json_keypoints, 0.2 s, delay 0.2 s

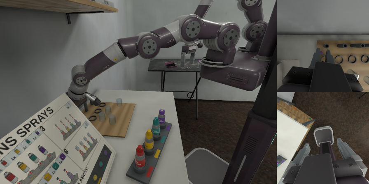R 349 -28 1019, 0 0 -100, 0 -100 0, 94. L 387 755 911, 36 25 -90, 57 -82 0, 21. Base. Camera -230 824 1284, 73 -53 -44, -60 -80 -3
{"right": {"points": [349.6, -28.0, 1138.8, 349.3, 28.7, 1018.7, 349.3, -85.3, 1018.9]}, "left": {"points": [343.9, 725.4, 1019.6, 398.3, 738.1, 911.4, 374.9, 772.1, 911.5]}, "base": [0.0, 0.0, 0.000]}

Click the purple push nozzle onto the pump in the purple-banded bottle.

{"left": {"points": [341.0, 726.1, 967.3, 395.3, 738.6, 859.1, 372.0, 772.6, 859.1]}, "base": [0.0, 0.1, 0.000]}
